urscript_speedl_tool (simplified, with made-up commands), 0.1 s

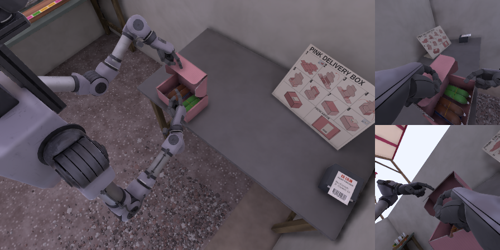R -149 853 587, -60 2 80, 76 -30 58, 0, tips 32 78 94, 26 110 121, 5 40 64, -11 37 59, -27 36 55. L -141 770 720, 2 95 -32, -100 -1 -7, 0, tips 33 -78 95, 26 -109 122, 5 -40 64, -11 -37 59, -27 -36 55. Base. Camera 1810, -6 88 47, 100 6 0

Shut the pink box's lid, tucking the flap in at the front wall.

right: speedl(in_tool([-0.014, -0.044, -0.070, 0.68, -0.18, -0.18]), a=5)
right: rq_move(255)
right: set_thumb([0.000, 0.000, 0.000])
right: set_index([0.000, 0.000, 0.000])
right: set_middle([0.000, 0.000, 0.000])
right: set_ring([0.000, 0.000, 0.000])
right: set_little([0.000, 0.000, 0.000])
left: speedl(in_tool([0.000, 0.000, 0.000, 0.00, 0.00, 0.00]), a=5)
left: rq_move(255)
left: set_thumb([0.000, 0.000, 0.000])
left: set_index([0.000, 0.000, 0.000])
left: set_middle([0.000, 0.000, 0.000])
left: set_ring([0.000, 0.000, 0.000])
left: set_little([0.000, 0.000, 0.000])
set_base([0.000, 0.000, 0.00])
